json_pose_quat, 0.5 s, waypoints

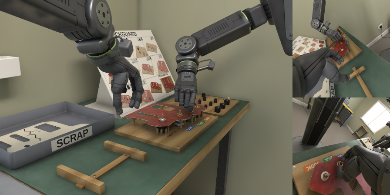R 447 -76 29, -4 5 -100, -72 69 6, 3, tips 15 28 90, 15 50 90, 6 36 59, -8 34 53, -17 33 48. L 384 179 108, 0 0 -100, -38 92 0, 40, tips 13 -13 104, 20 -66 105, 6 -65 105, -8 -34 56, -18 -33 50. Base. Camera -68 461 273, 78 -57 -26, -59 -81 1
{"right": {"position": [0.447, -0.076, 0.029], "rotation": [0.011, 0.391, -0.920, -0.031], "gripper": 0.003, "thumb": [0.015, 0.028, 0.090], "index": [0.015, 0.050, 0.090], "middle": [0.006, 0.036, 0.059], "ring": [-0.008, 0.034, 0.053], "little": [-0.017, 0.033, 0.048]}, "left": {"position": [0.384, 0.179, 0.108], "rotation": [0.002, 0.194, -0.981, 0.000], "gripper": 0.040, "thumb": [0.013, -0.013, 0.104], "index": [0.020, -0.066, 0.105], "middle": [0.006, -0.065, 0.105], "ring": [-0.008, -0.034, 0.056], "little": [-0.018, -0.033, 0.050]}, "base": [0.000, 0.000, 0.000]}

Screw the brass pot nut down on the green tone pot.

{"right": {"position": [0.448, -0.078, 0.030], "rotation": [-0.002, -0.054, -0.998, -0.037], "gripper": 0.000, "thumb": [0.014, 0.029, 0.089], "index": [0.015, 0.050, 0.091], "middle": [0.005, 0.037, 0.057], "ring": [-0.008, 0.034, 0.052], "little": [-0.017, 0.033, 0.046]}, "left": {"position": [0.383, 0.178, 0.108], "gripper": 0.039, "index": [0.020, -0.065, 0.105], "middle": [0.005, -0.066, 0.105], "ring": [-0.009, -0.034, 0.056], "little": [-0.017, -0.033, 0.050]}}
